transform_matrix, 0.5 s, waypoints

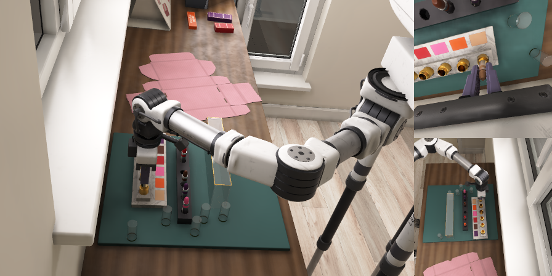R 797 13 894, 1 1 -100, -1 100 1, 13. Base. Camera 803 848 1723, -14 -76 -63, -99 7 13
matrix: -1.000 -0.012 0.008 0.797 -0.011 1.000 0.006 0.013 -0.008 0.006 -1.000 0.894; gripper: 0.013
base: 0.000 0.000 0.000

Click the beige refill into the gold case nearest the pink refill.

matrix: -1.000 -0.012 0.009 0.797 -0.012 1.000 0.005 0.014 -0.009 0.005 -1.000 0.873; gripper: 0.000
